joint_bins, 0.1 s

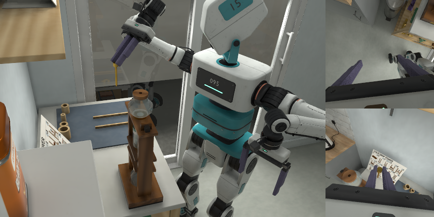R joints 122 42 -68 101 81 -103 -125, 513 -204 571, 74 0 -67, 1 -100 0, 18. L joints 140 83 -124 124 -76 100 -139, 329 369 267, 0 0 -100, 0 -100 0, 128. Torso joints 386. Base. Camera 1129 647 1042, -60 -58 -54, -72 69 5

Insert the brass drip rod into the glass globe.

130 118 131 122 131 129 126 0 128 128 128 128 128 128 128 255 128 128 128 128
